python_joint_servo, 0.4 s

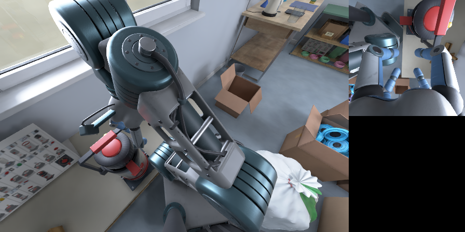R joints -69 26 -41 106 1 115 43, 191 223 453, 0 1 -100, 100 -3 0, 61, tips 0 -40 157, 40 0 157, 0 40 157, -40 0 157. Torso joints 589. Base. Camera 7 154 787, 53 -8 -84, -14 -99 0
arm.servo_j([-1.199, 0.457, -0.723, 1.858, 0.023, 2.005, 0.750])
arm.gripper.move(0.061)
arm.move_thumb(0.000, -0.040, 0.157)
arm.move_index(0.040, 0.000, 0.157)
arm.move_middle(0.000, 0.040, 0.157)
arm.move_ring(-0.040, 0.000, 0.157)
torso.move(0.589)
base.move(0.000, 0.000, 0.000)

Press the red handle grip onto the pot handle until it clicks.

arm.servo_j([-1.195, 0.526, -0.766, 1.927, 0.001, 1.983, 0.697])
